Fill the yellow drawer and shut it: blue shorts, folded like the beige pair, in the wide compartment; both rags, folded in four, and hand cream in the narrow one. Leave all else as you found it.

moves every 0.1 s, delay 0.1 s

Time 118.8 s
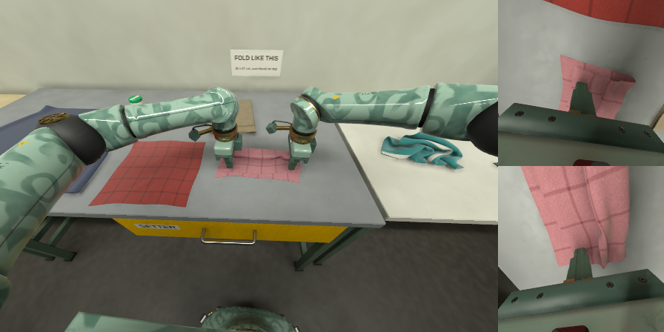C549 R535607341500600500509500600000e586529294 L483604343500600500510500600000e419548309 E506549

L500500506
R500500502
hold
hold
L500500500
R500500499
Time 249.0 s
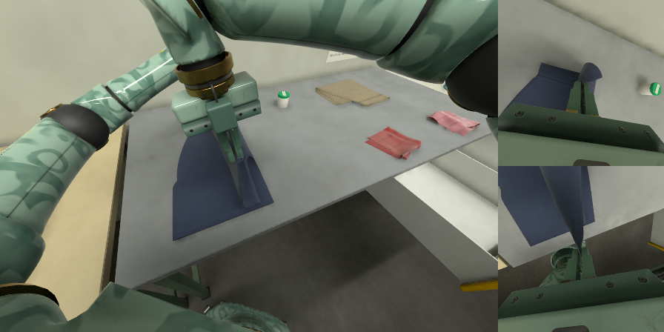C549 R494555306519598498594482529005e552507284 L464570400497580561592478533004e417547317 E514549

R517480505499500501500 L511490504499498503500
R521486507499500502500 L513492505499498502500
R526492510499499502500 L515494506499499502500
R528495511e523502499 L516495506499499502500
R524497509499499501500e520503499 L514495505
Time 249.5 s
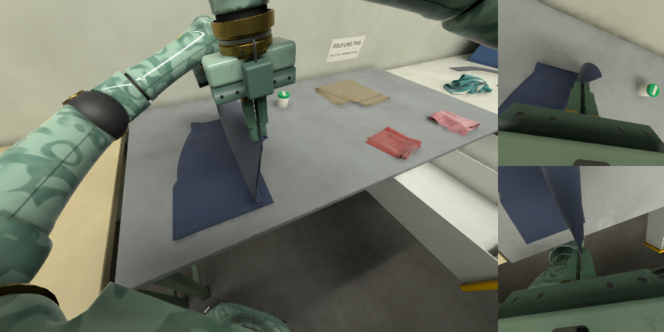C549 R505547310515599496595486530005e561502282 L471566402491581558591484537004e428543320 E514549

R508505502 L503501500501500500500
R491514496501501499500 L491507496502501498500
R481518492 L485509495502502497500
R480519491501501499500 L485509495502502497500
R481520492501501499500 L487510494502502497500
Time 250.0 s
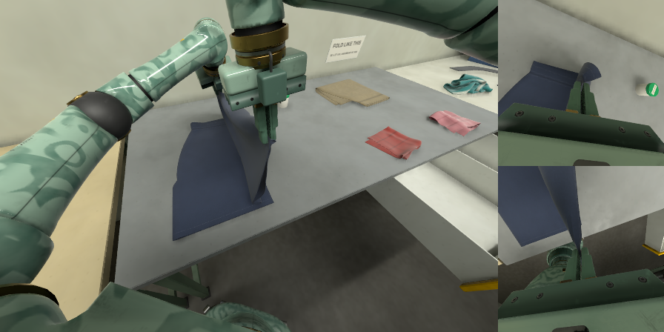C549 R507551311516599496595486529005e564506284 L471568403493581559592482536004e427544320 E514549

R481521492 L485512494502502496500
R480521491500501499500 L484514494503502496500
R480521491 L484514494503502496500
R480521492501501500500 L485513494502502496500
R482520492501501500500 L486511494502502497500
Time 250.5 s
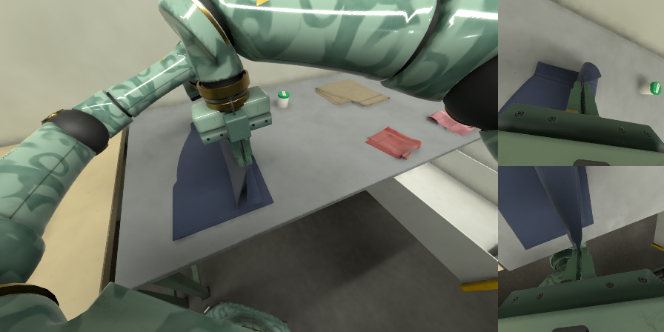C549 R496563306517598496595484528005e555513287 L464575400501578562591474531004e413551315 E514549

R489512495 L491507496
R496503498
hold
hold
hold
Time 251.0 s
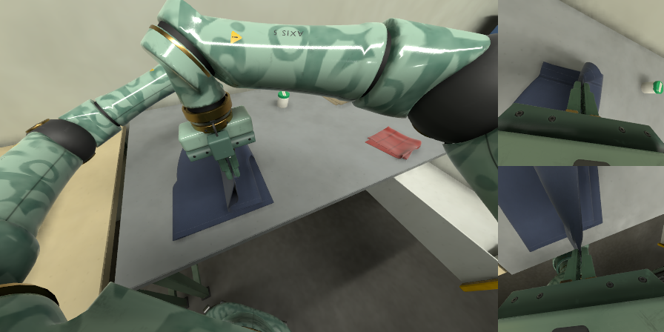C549 R491569305517598497595484527005e551517288 L460579398504577564591471529004e407553312 E514549

hold
hold
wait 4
R502500499 L501499500 B499501500
R503500500 L503500500 B499502500
R504499500 L504499500 B498503500
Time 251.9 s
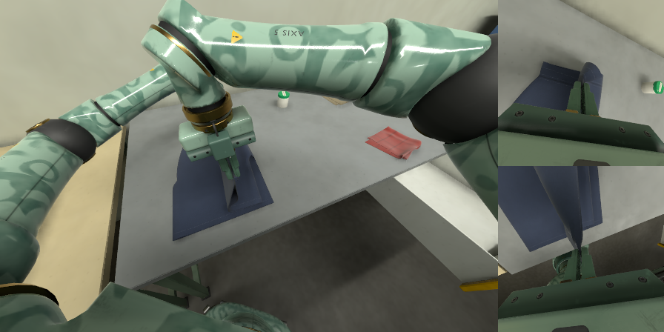C549 R491569305517598497595484527005e551517288 L460579398504577563591471529004e408553313 E514549

R505499501500501500500 L506499501 B497505501
R506499501 L507499501 B497506501
R507499501 L508499502500501499500 B497506501
R509500502 L509500503 B496507501
R510499502 L511499502 B495508501
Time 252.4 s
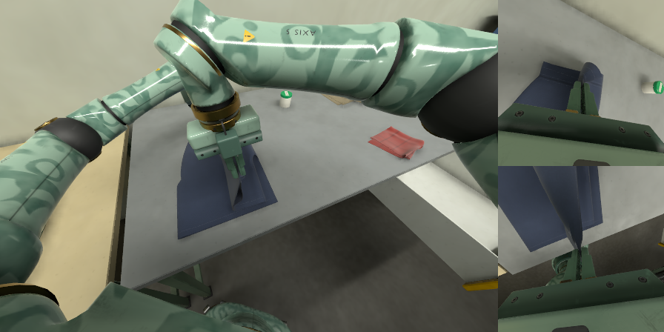C549 R494569305517598497595484526005e555517288 L463579399505577563591471529004e411553314 E514549

R510499502 L511499502 B494509501
R512499502 L512499503 B494511501
R513499503 L514499503 B494511501
R514500503 L514500503 B493511501
R515500503500501500500 L516499503 B493512502
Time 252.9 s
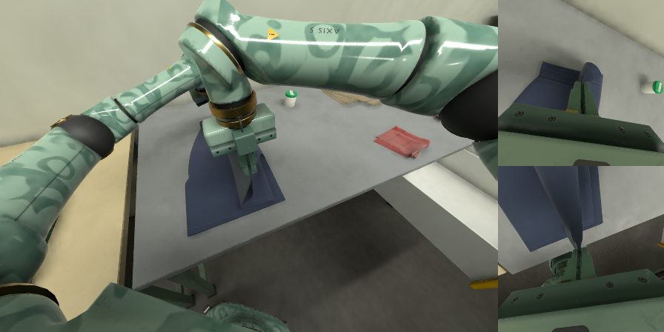C549 R501569307517598497595484526005e560517288 L470579401505577563591471529004e417553316 E514549

R515499502 L516498503 B493513502
R515499504 L516499504 B492514501
R516499504 L517500504500501500500 B492514501
R516499503 L518499503 B492514502
R517499504e514502498 L518499504 B491514502
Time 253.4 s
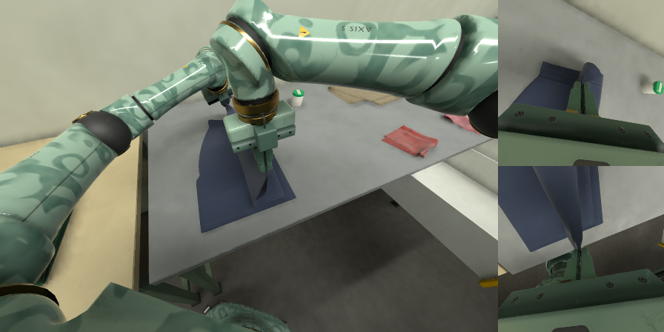C549 R509569309517598496595485526005e568516287 L479579403505577563591471528004e425552318 E514549

R517499504500501499500 L517499504 B491515502
R516499503 L518499503 B492515502
R516499504 L518500504501501500500 B492514501
R517500504 L518500504 B491514501
R517499503 L518498503 B492514502
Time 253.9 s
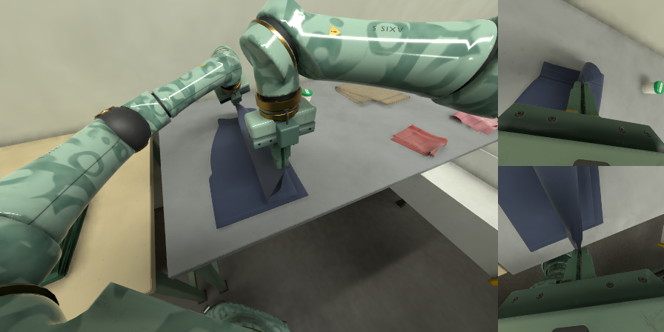C549 R518569312518598496595484525005e575517286 L489579406506577563592471527004e436551320 E514549

R516499502501501500500 L517498503 B492514502
R516500503 L516500504 B492514502
R515500503 L516500503 B492513502
R514499503 L516499503500501500500 B493513501
R514499503 L515499503 B493512501
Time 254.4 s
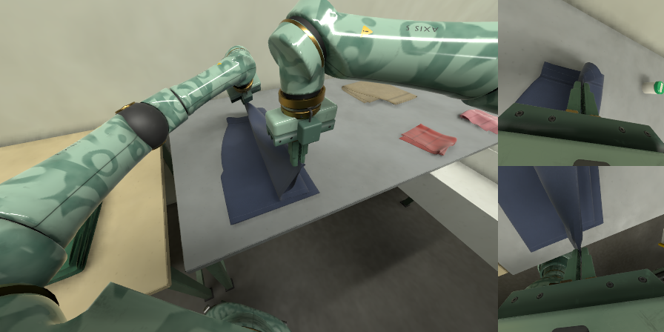C549 R527569314517598497596484524005e582516283 L498579408506577563592470527004e446549320 E514549

R513499503 L514499503 B493511501
R512499502 L513499502 B494511501
R511499502500501500500 L512499501 B495510501
R510499502 L511500502 B495509501
R510499501 L510499502 B495508501
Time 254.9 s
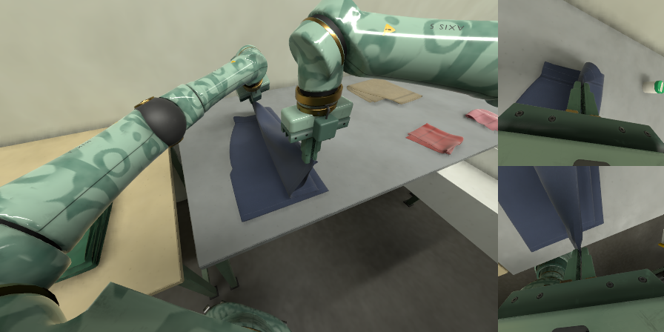C549 R534569315517598496596484524005e587516281 L505579410507577563592470526004e457546318 E514549

R508499501 L509498501 B496507501
R506499501 L507499501 B496506501
R505500501 L506500501 B497505501
R504499500 L504499500 B498503501
R503499500 L503499500 B499502500
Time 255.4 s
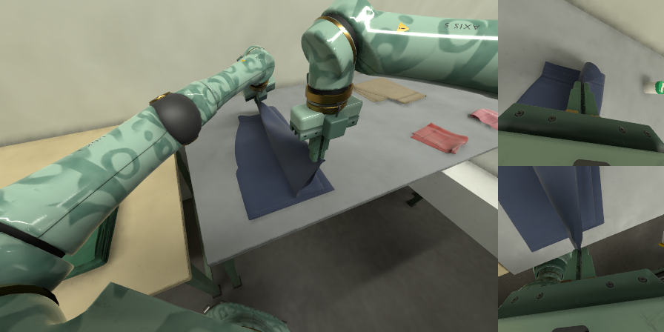C549 R538569316517598496596484523005e590516280 L510579411507577563592470526004e465542316 E514549

R503499499 L502499500 B499502500
R501500499
hold
hold
hold
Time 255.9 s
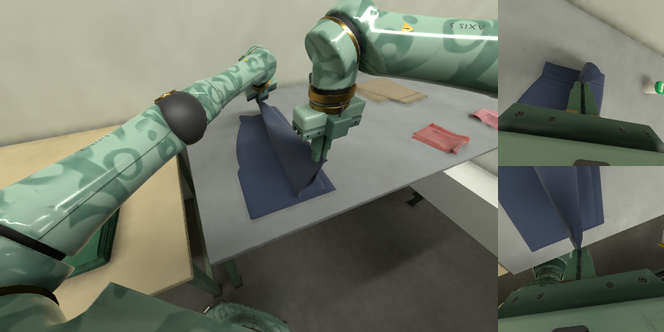C549 R539569316517598496596484523005e590516280 L511579411507577564592470526004e468541315 E514549

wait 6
L500499499
hold
R493504497500500499500 L497504499501501498500
R485510494501500498500 L494510499503502496500
R480513493501499497500 L491515498504503495500
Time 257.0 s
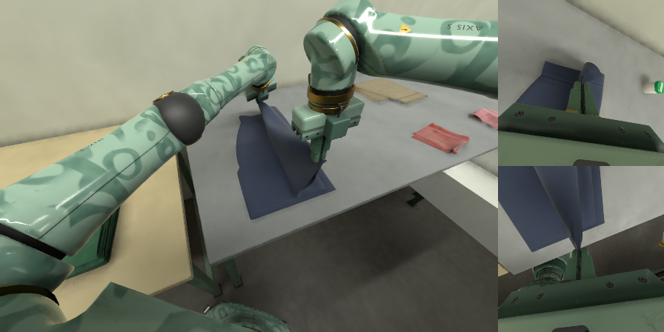C549 R538570316517598496596484523005e589516280 L510579411508577564592469526004e464543316 E514549

R480513493501499498500 L491515497504504494500
R482514493501499498500 L493512497503503494500
R482515493501499497500 L494509498503502496500
R482516493501500497500 L495507498502502496500
R481516493501500497500 L494507498502502496500
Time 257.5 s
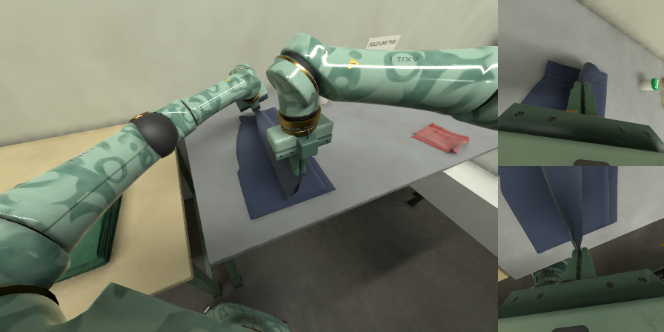C549 R528577313523597498594478525005e581520285 L507587410518571568590460519004e448554319 E514549

R482516494501499497500 L494507498503501496500
R482515494501499496500 L495506499503501496500
R483515493501499497500 L495507498502502497500
R484515494502499497500 L495506498502502497500
R485515495501499497500 L495507498502501497500
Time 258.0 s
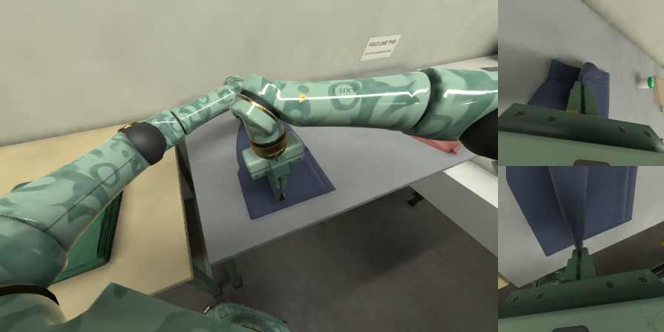C549 R518586310529596500593472525005e571524288 L504591409525567570587453514004e440559318 E514549

R486514495501499497500 L495506498502501497500
R486514494501498497500 L495507498502501497500
R486514494501498497500 L496507498502501497500
R486514495501499497500 L496506499503501497500
R486514495501500497500 L496506499503502497500
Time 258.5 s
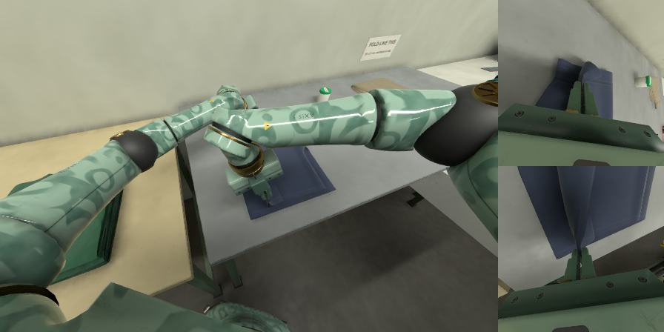C549 R510595307534594503590466527005e560528290 L501595408530563571584447511004e434563316 E514549

R487513494501499497500 L496506498503502496500
R487513494501499497500 L495507498503501496500
R488513494501500498500 L496507498503501496500
R488512495501500498500 L496507498502500496500
R492508496 L497504499501500497500
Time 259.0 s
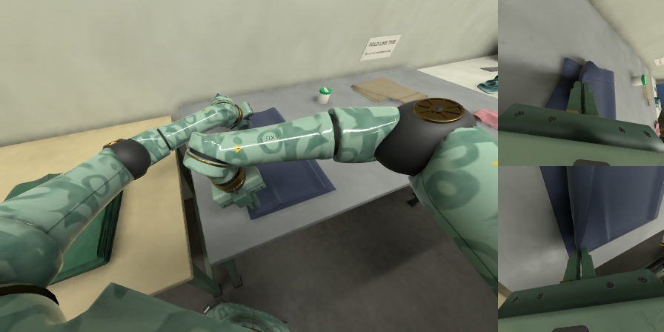C549 R503602305539592505588461527005e550533290 L499599408536557574581441506004e429568314 E514549

hold
hold
hold
hold
hold
hold
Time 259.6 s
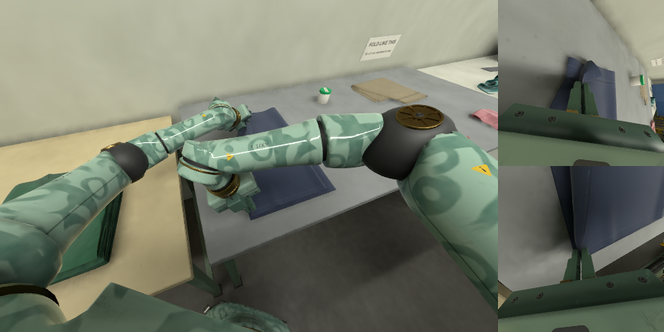C549 R501605304540591505587460527005e547534290 L498601408538556574579439505004e428569313 E514549

R497499498500500499513 L497499498501500500514
R494499497500500499525 L494498497500500501526
R492498496500500502500 L491498496499500504500
R492497496499500504500 L490498496497500507500
R492498496498500505500e503507501 L490498495497500508500
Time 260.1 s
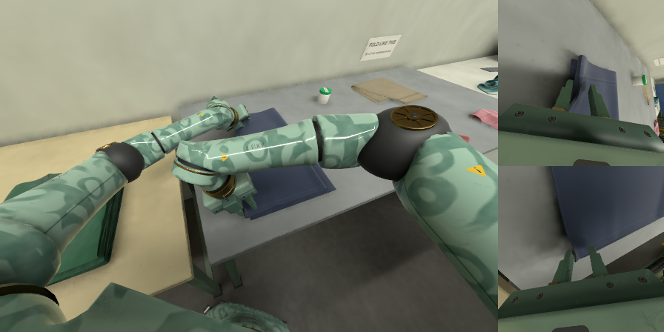C549 R498604303539592505588461527030e546534290 L496600406536558574581442506030e426569313 E514549

R492500496498500505500 L490499495497500508500
R492501496498500505500 L491500496496500508500
R492500496498500505500 L491500496496500508500
R492500496498500505500 L491500495496500508500
R491501496498500505500 L489499495496500508500
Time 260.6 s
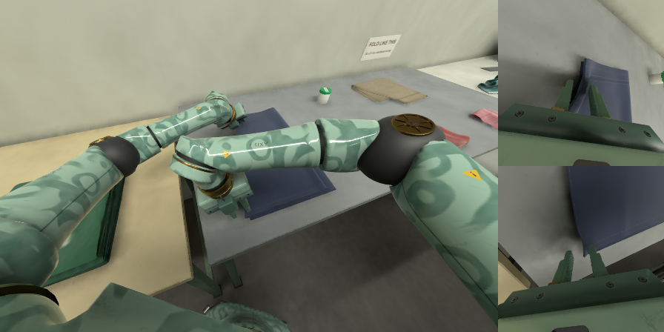C549 R494604301530595501591470529030e547537290 L490600404526567570589456509030e424565314 E514549

R490501496498500506500 L489499495497500509500
R490500496498500506500 L489500495497500509500
R490498495497500506500 L488498494495500510500
R489494495497500507500 L487494494495500511500
R492485496498500506500 L491485496496500509500
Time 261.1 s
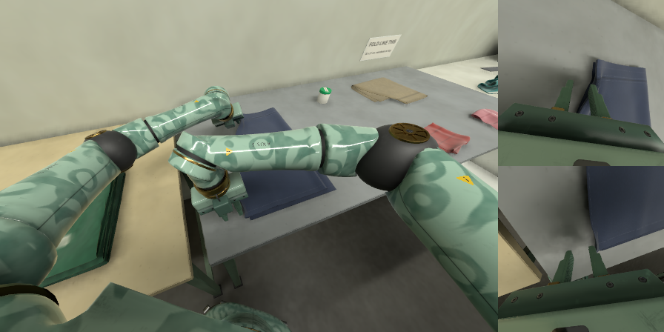C549 R488604298520598497594482530030e548541290 L484600401513575565596473512030e424562315 E514549

R496477498498500505500 L496477498497500507500
R499474499498500504500 L499473498497500507500
R502475498499499503500 L499474498497499506500
R517480500500498503500 L495480492496497503500
R533486501500497502500 L491487484494494501500e494489501
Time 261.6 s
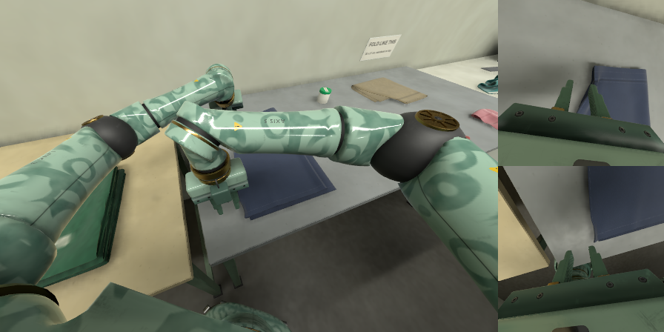C549 R488592298512599495594491531030e552537291 L481588400503580560598486514030e426555318 E514549

R541489501500496502500 L490490481494492500500
R542489501500496502500e543496495 L490491481494492500500
R542489501501496501500e542496492 L490491481494492499500
R542490501501496501500 L490491481493492499500
R542489501500496501500 L490491480493492500500
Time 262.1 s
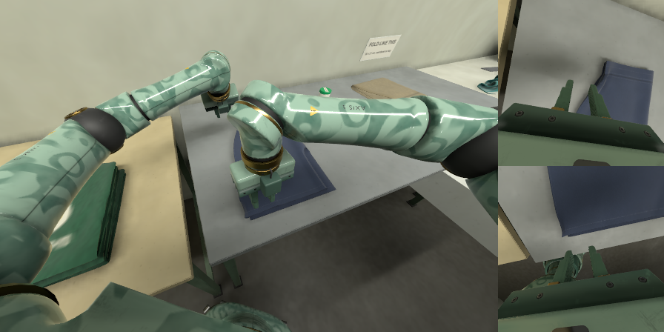C549 R510586299508600497592494538030e574534289 L476583390495586551595488528030e422551318 E514549

R542489501500496501500 L490491480494492500500
R542489501501496501500 L490491480494492499500
R542489501501496501500 L489491480493492499500
R541489501500496501500 L490491480493492499500
R542490502500496501500 L490491481493492500500
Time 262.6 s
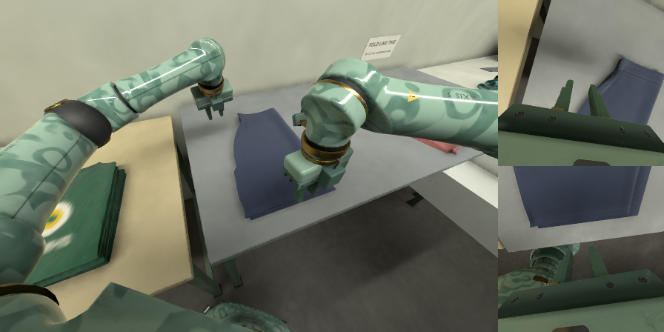C549 R532580299505600498589497545030e596529279 L470579380490591540590491543030e418546317 E514549

R542490501500496501500 L490491480494492500500
R541489501501496501500 L491491480494492499500
R541488501501496501500 L490490480493492499500
R541488501501496501500 L490490480493492499500
R542489501500496501500 L490490480493492499500
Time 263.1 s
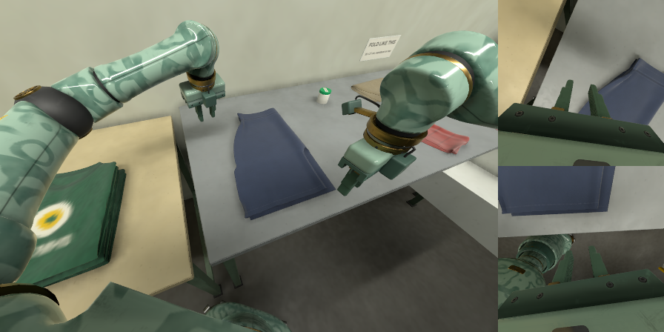C549 R555575300501600500586499552030e614526264 L464574369486595528583496556030e413540316 E514549

R538490501500497501500 L492491481494493500500
R523494500500498500500 L495495488496495500500
R508497500
hold
hold
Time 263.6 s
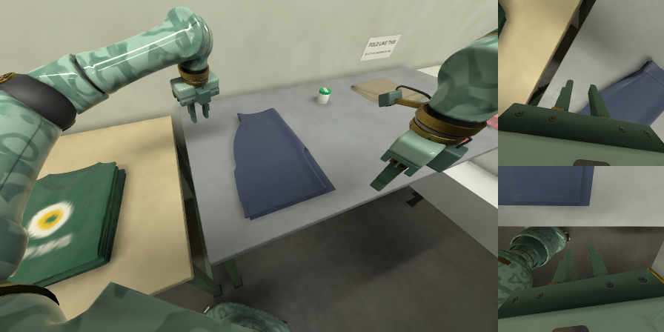C549 R568571301500600500583500555030e622524253 L461571363484597520578500563030e410535315 E514549

hold
hold
B500498503
B501490510
L500499499 B504480520
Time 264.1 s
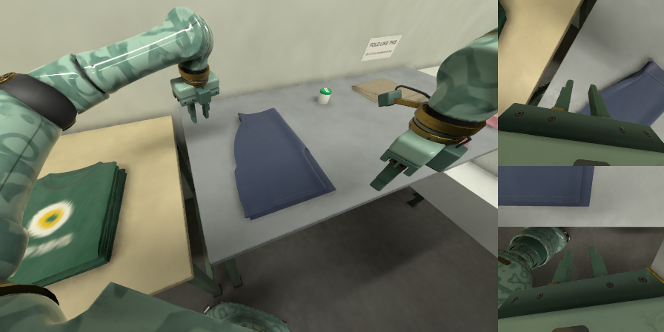C549 R568571301501600500583500555030e622524253 L461571363484597519578500563030e410535316 E514549

B506470531
B507460541
B509451549
B511445556
B512440562
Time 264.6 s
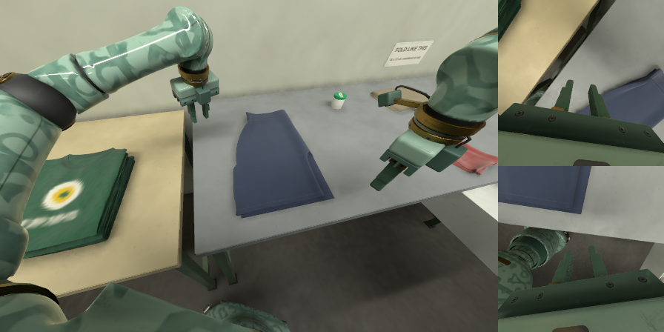C548 R568571301501600500583499555030e620524251 L461571363484597520578500563030e409535317 E514549

B513437565
B514435566
B514435566
B513437564
B512442560
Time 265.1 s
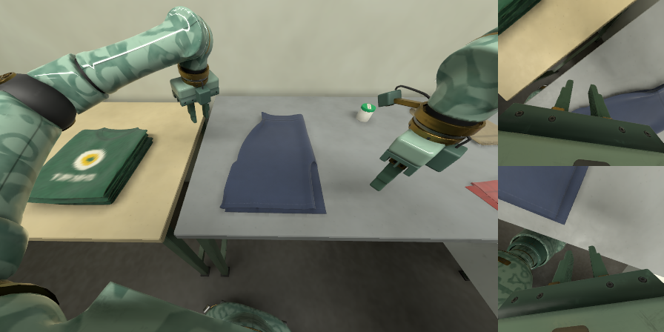C549 R568571301500600500583500555030e619524251 L461571363484597520578500563030e409535318 E514549

B510447554
B509454546
B507463538
B505473528
B503483517
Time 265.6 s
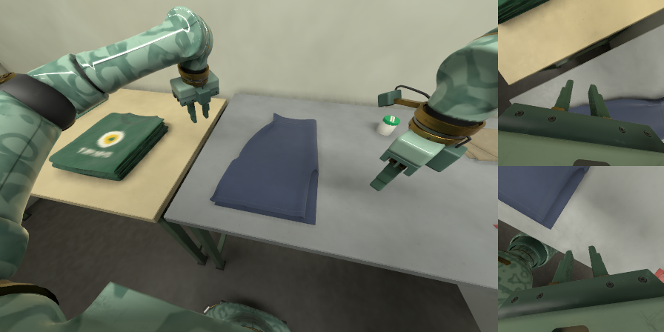C549 R568571301500600500583500555030e620524252 L461571363484597520578500563030e409534316 E514549

hold
hold
hold
hold
hold
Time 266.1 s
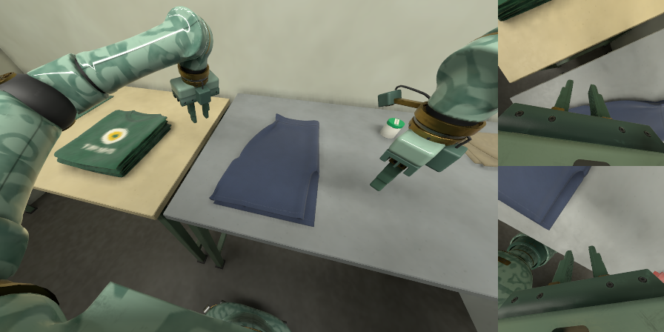C549 R568571301501600500583500555030e622524253 L461571363484597520578500563030e410534315 E514549

hold
hold
E497501
E481502
E459505
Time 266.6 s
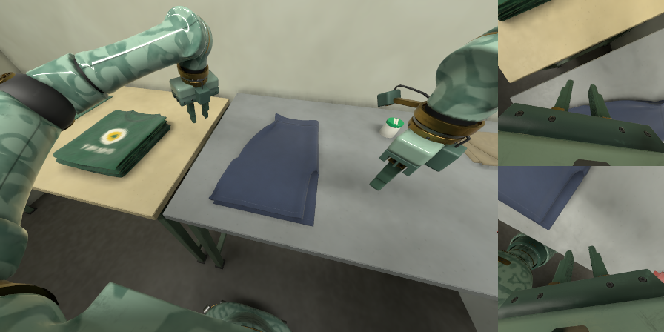C549 R567571301501600500583500556030e621524254 L460571363484597519577500564030e409534314 E514549

E444507
E448506
hold
hold
hold
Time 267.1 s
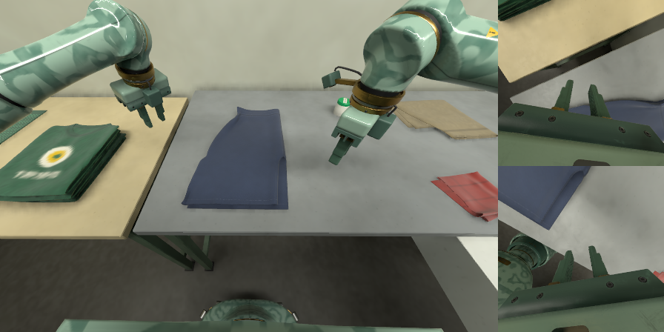C550 R549571316500600500568500573030e613523282 L431571351480597515561500580030e392534292 E501550

hold
hold
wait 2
R490508511500493500510 L512508500499494498510
R481516523500487500520 L524516501499488496520
R477520528500484500500 L528520502498487495500
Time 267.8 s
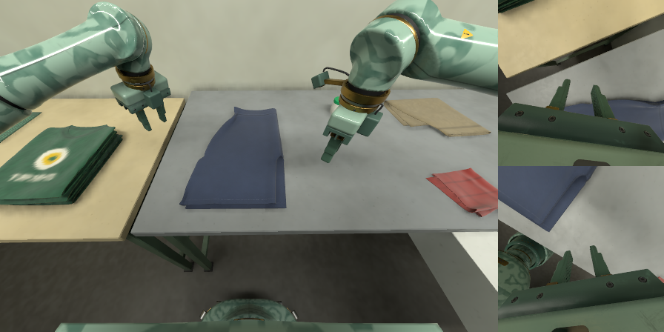C550 R546573320501600500562500578049e610524286 L433573351481597513555499584050e393534292 E500550

R477520527500484500510 L529519502498487494510
R477520526501484500500 L529518501499486494500
R477519526501484501510 L529518501499486495510
R477519527501484501500 L529519501498487495500
R476520528501484501510 L529518501498487494510
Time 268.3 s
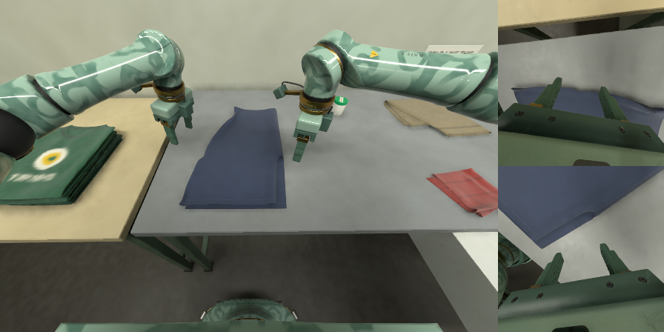C550 R534584334501600499536500593070e596527296 L449584352488599506531498595070e402538298 E500550

R476520527501484500500 L529518501499487494500
R477519526501484500510 L528519501499486495510
R477519527501484501500 L528518502499486495500
R478520525501485501500 L527519502499488495500
R486525515501491500500 L517522500499493496500
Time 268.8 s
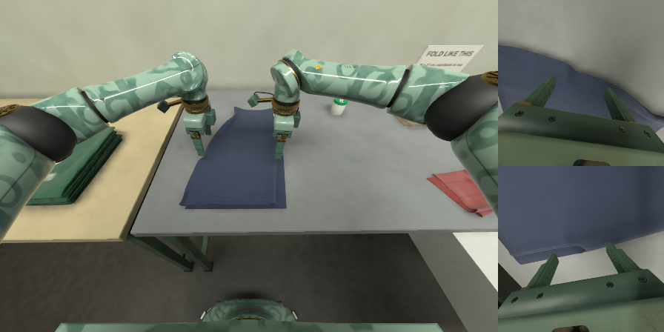C550 R521595349500600499507501600090e578532303 L465594353498600501506500600090e412543302 E500550

R495528506 L506525499
R500525501 L500522499
R500519499 L500516499501500500500
R500509499 L500508499
R500503499 L500502499
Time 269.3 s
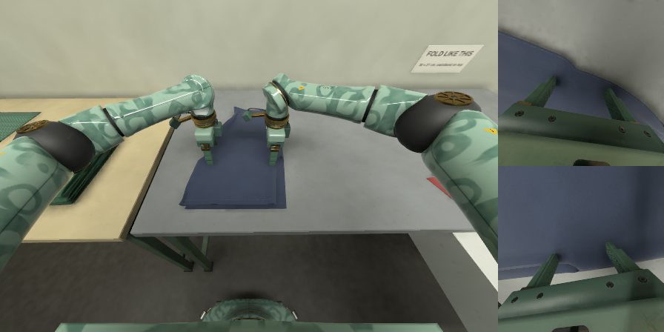C550 R519608352500600500502500600090e572540305 L468605353500600500501500600090e416550302 E500550

hold
hold
R500500500500499500500 L500501500
R500502500 L500503499
R500505499 L500505499
R500506499 L499506500
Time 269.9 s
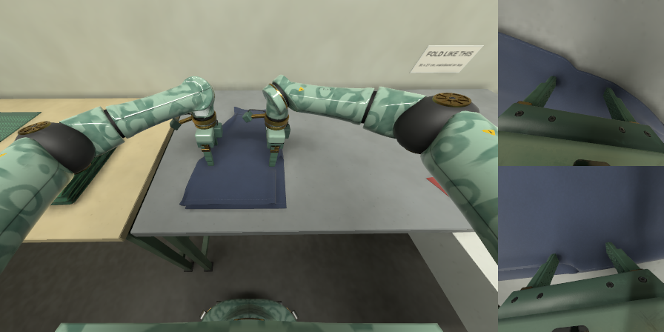C550 R519608352500600500501500600090e572540305 L468606353500600500501500600090e415551302 E500550

R500506500 L500506499
R500507500 L500507499
L500508500
R500508499500500500500
hold
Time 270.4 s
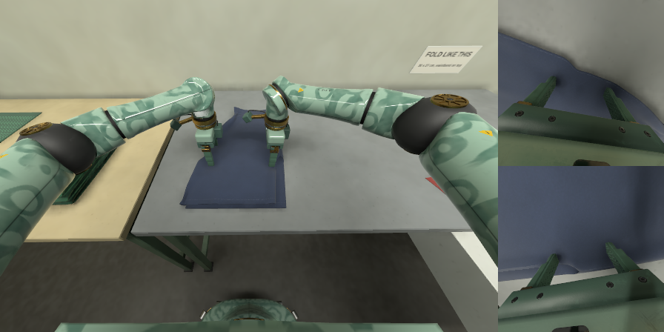C550 R519608353500600500502500600090e572541306 L468606354501600501502499600090e416551303 E500550

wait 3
R500507500499500500500
hold
R500508499
hold
L500508499
